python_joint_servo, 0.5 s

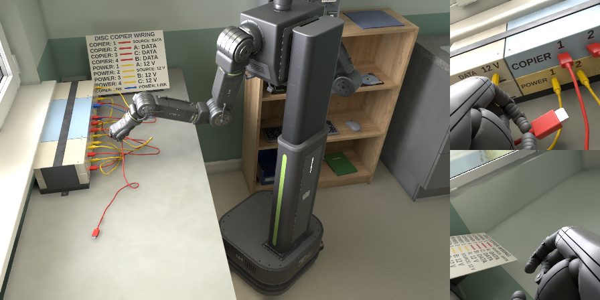R joints -45 8 -6 128 -53 23 41, 339 -108 935, 83 27 -49, 37 40 84, 13, tips 14 21 90, 14 57 91, 6 37 62, -9 34 55, -18 32 51. L joints 12 -5 64 114 0 -76 12, 356 535 882, 33 -10 -94, -30 -95 0, 0, tips 15 -30 91, 16 -43 92, 6 -38 52, -8 -36 47, -18 -35 42. Torso joints 785. Base. Camera -796 1112 1783, 56 -55 -62, -70 -71 1
right.servo_j([-0.778, 0.134, -0.097, 2.241, -0.926, 0.393, 0.716])
right.gripper.move(0.013)
right.move_thumb(0.014, 0.021, 0.090)
right.move_index(0.014, 0.057, 0.091)
right.move_middle(0.006, 0.037, 0.062)
right.move_ring(-0.009, 0.034, 0.055)
right.move_little(-0.018, 0.032, 0.051)
left.servo_j([0.217, -0.083, 1.110, 1.993, -0.006, -1.322, 0.204])
left.gripper.move(0.000)
left.move_thumb(0.015, -0.030, 0.091)
left.move_index(0.016, -0.043, 0.092)
left.move_middle(0.006, -0.038, 0.052)
left.move_ring(-0.008, -0.036, 0.047)
left.move_little(-0.018, -0.035, 0.042)
torso.move(0.785)
base.move(0.000, 0.000, 0.000)

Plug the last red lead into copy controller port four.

right.servo_j([-0.780, 0.132, -0.096, 2.242, -0.925, 0.396, 0.715])
right.move_index(0.014, 0.057, 0.092)
left.servo_j([0.216, -0.083, 1.111, 1.996, -0.005, -1.323, 0.204])
left.move_thumb(0.016, -0.039, 0.086)
left.move_index(0.018, -0.035, 0.087)
base.move(0.023, -0.023, -0.054)
